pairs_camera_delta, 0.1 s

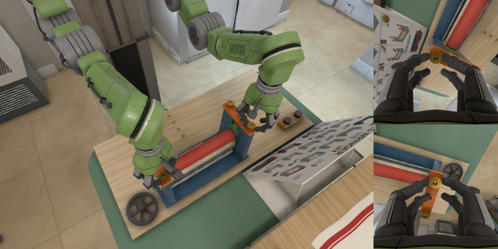R -75 127 601, 3 55 83, -67 63 -40, 24, tips 18 -20 146, 18 19 147, -18 19 147, -18 -20 146. L 204 -11 682, 3 55 83, -83 -45 33, 23, tips 19 19 147, 18 -20 147, -18 -19 146, -18 19 146. Base. Camera 800, -3 -55 -83

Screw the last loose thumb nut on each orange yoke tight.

R: position x=-1 y=+1 z=-1 rotation rx=-0.1 ry=-4.0 rz=-6.0 grip=-17 thumb thumb_x=+0 thumb_y=+8 thumb_z=-2 index index_x=+0 index_y=-10 index_z=-3 middle middle_x=+0 middle_y=-10 middle_z=-3 ring ring_x=+0 ring_y=+10 ring_z=-3 | L: position x=-1 y=+0 z=+1 rotation rx=-0.1 ry=-4.0 rz=-6.0 grip=-20 thumb thumb_x=+0 thumb_y=-12 thumb_z=-6 index index_x=+0 index_y=+19 index_z=-8 middle middle_x=+0 middle_y=+18 middle_z=-8 ring ring_x=+0 ring_y=-18 ring_z=-8 | base forward=+0 left=+0 turn_left=+0.0
